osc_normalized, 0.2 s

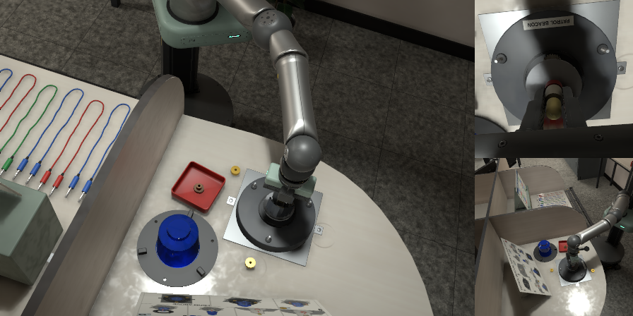R 757 70 93, 0 0 -100, 53 85 0, 21. Base. Camera 1218 -300 1169, -47 23 -85, 25 96 12

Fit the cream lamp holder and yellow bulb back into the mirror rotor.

[0.000, 0.000, 0.000, 0.006, -0.007, -0.001, -0.11, 0.000, 0.000, 0.000]
